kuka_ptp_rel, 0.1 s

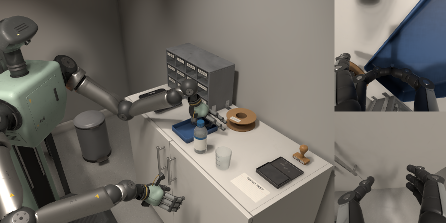R joints 56 43 -83 98 -17 -21 158, 645 -49 686, 60 54 -59, 70 -71 5, 73, tips 0 -46 145, 23 45 147, 0 44 146, -23 45 146. L joints 46 7 -9 76 16 -104 -18, 736 283 811, 32 12 -94, -94 13 -30, 0, tips 0 11 129, 23 -91 138, 0 -4 131, -23 -90 138. Torso joints 574. Camera 864 -848 1621, -23 81 -53, 97 24 -5

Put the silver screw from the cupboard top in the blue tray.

R: GRIP(73.2)
L: GRIP(0.3)
